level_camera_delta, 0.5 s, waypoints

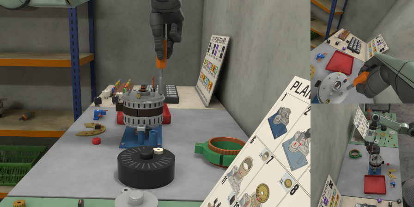R 22 67 851, 0 100 0, 29 0 96, 20, tips 20 37 148, 30 77 150, 8 75 149, -14 52 67. Base. Camera 323, 0 25 97, 100 -2 0

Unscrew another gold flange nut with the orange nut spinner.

R500500500500461500505t500498500i500503500m500502500r500499500 B500500500
